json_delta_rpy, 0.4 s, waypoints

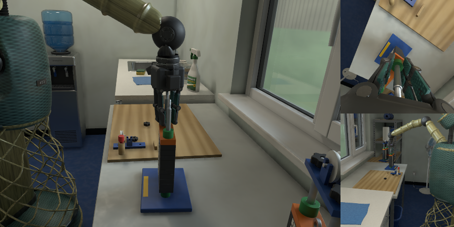R 886 -301 225, 1 0 -100, 77 63 1, 24. Base. Camera 1065 -972 494, -23 91 -35, 97 26 4

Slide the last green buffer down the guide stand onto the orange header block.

{"arm": {"position": {"x": 0.1, "y": 0.6, "z": 0.9}, "grip": 0.36}}
